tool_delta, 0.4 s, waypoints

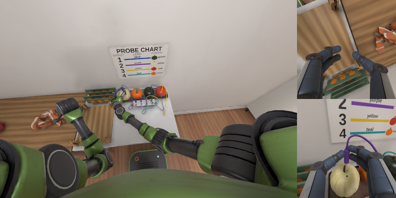R -230 670 528, 16 3 99, 98 -11 -15, 6, tips 0 -11 144, 12 12 146, -12 12 147. L -526 657 266, -20 98 -2, -92 -18 36, 26, tips 0 22 145, 12 -21 147, -12 -21 147. Base. Camera 1701, 0 84 54, 100 0 0

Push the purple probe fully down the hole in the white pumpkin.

R495502497500500500494t500510496i500493497m500490496 L500500500t500500501i500500500m500500500 B500500500
